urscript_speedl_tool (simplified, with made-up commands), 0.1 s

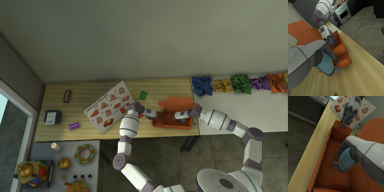R 288 1756 686, 0 100 -1, -97 0 26, 8, tips 22 38 152, 24 79 153, 8 54 89. L 56 1710 695, 16 99 3, -99 16 0, 8, tips 21 -38 153, 24 -77 154, 9 -55 93. Base. Camera 2578, -1 88 47, 100 1 0

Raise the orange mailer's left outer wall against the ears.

right: speedl(in_tool([0.000, 0.000, 0.000, 0.00, 0.00, 0.00]), a=5)
right: rq_move(227)
right: set_thumb([0.000, 0.000, 0.000])
right: set_index([0.000, 0.000, 0.000])
right: set_middle([0.000, 0.000, 0.000])
left: speedl(in_tool([-0.001, -0.001, 0.008, 0.00, 0.00, 0.00]), a=5)
left: rq_move(237)
left: set_thumb([0.000, 0.000, 0.000])
left: set_index([0.000, 0.000, 0.000])
left: set_middle([0.000, 0.000, 0.000])
set_base([0.000, 0.000, 0.00])
